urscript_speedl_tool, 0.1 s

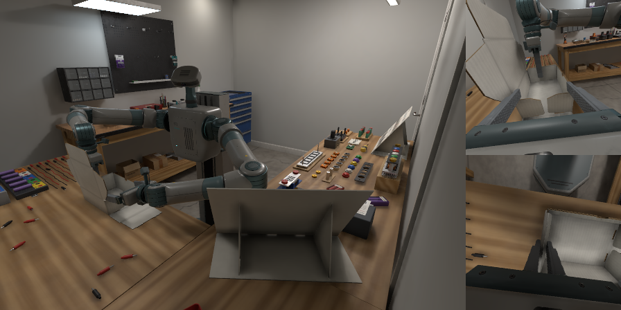R -630 525 985, -1 100 0, 80 1 -60, 16. L -461 486 877, -78 24 58, 60 0 80, 122. Base. Camera 569, 0 36 93, 100 1 0

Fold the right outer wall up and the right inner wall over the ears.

speedl(in_tool([-0.004, -0.011, 0.007, 0.06, 0.01, -0.01]), a=5) # right
rq_move(239) # right
speedl(in_tool([0.000, 0.000, 0.000, 0.00, 0.00, 0.00]), a=5) # left
rq_move(11) # left
set_base([-0.001, 0.000, 0.01])
